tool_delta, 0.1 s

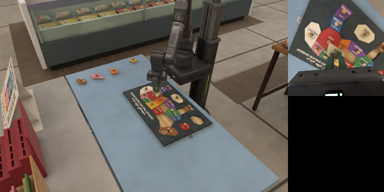R 66 856 1090, 0 100 0, 94 1 -35, 13. Base. Camera 945, -1 64 77, 100 1 0

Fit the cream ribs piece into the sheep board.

R466539506499500503487 B500500500
